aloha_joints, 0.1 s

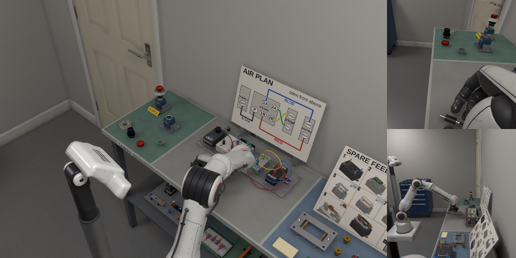R joints -16 25 102 34 69 -92, 507 323 21, -41 16 -90, 39 92 -1, 13, tips 24 42 155, 24 92 157, 9 62 105, -14 57 93, -30 55 85. Torso joints 430. Base. Camera -298 -419 1307, 55 51 -66, 67 -74 -1
[-0.282, 0.430, 1.778, 0.590, 1.209, -1.602, 0.10, 0.024, 0.042, 0.155, 0.024, 0.092, 0.157, 0.009, 0.062, 0.105, -0.014, 0.057, 0.093, -0.030, 0.055, 0.085, 0.430, 0.000, 0.000, 0.000]

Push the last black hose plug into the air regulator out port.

[-0.285, 0.437, 1.776, 0.598, 1.198, -1.595, 0.10, 0.024, 0.042, 0.155, 0.024, 0.091, 0.156, 0.009, 0.062, 0.105, -0.014, 0.057, 0.093, -0.030, 0.055, 0.085, 0.430, 0.000, 0.000, 0.000]
